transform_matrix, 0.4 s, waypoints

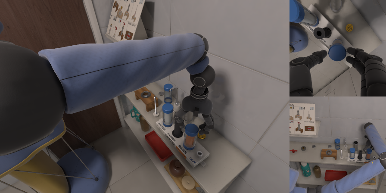R 607 -720 181, 0 0 -100, 53 -85 0, 59, tips 0 -44 176, 15 37 178, -15 38 178. Base. Camera 227 -919 716, 45 62 -65, 76 -65 -9
matrix: 0.851 0.525 -0.002 0.607 0.525 -0.851 -0.001 -0.720 -0.002 0.000 -1.000 0.181; gripper: 0.059; thumb: 0.000 -0.044 0.176; index: 0.015 0.037 0.178; middle: -0.015 0.038 0.178
base: 0.000 0.000 0.000

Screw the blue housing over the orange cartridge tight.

matrix: 0.290 0.957 -0.003 0.608 0.957 -0.290 -0.001 -0.720 -0.002 -0.003 -1.000 0.185; gripper: 0.064; thumb: 0.000 -0.043 0.176; index: 0.015 0.043 0.178; middle: -0.015 0.043 0.178
